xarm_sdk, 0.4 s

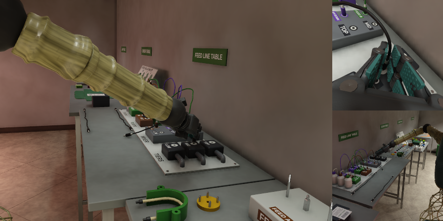R 822 -546 91, 76 44 -47, 50 -87 0, 11. Camera 215 -1279 378, 54 82 -22, 84 -54 4
arm.set_servo_cartesian([821.9, -545.9, 91.4, -179.8, -61.8, 29.9])
arm.set_gripper_position(85)

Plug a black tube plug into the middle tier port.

arm.set_servo_cartesian([821.0, -546.2, 76.8, -179.9, -60.9, 30.1])
arm.set_gripper_position(15)
